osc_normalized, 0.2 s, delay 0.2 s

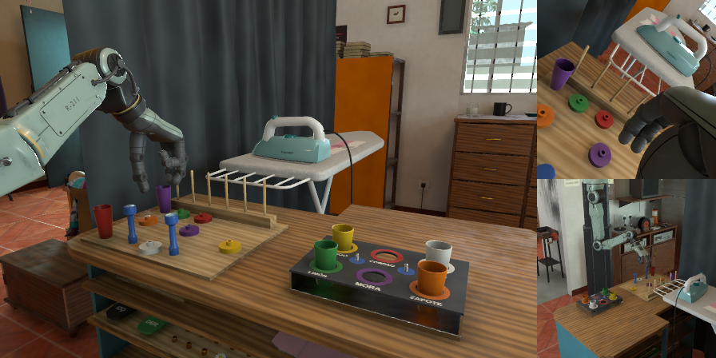R 381 338 159, 1 -1 -100, 85 52 1, 60, tips 19 16 149, 30 96 150, 8 96 150, -13 48 80. Base. Camera 251 -484 349, 42 87 -23, 90 -44 -1

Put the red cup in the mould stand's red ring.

[-0.243, 0.220, 0.010, -0.005, 0.012, 0.120, -0.05, 0.000, 0.000, 0.000, 0.000, 0.000, 0.000, 0.000, 0.000, 0.000, 0.000, 0.000, 0.000, 0.000, 0.000, 0.000]
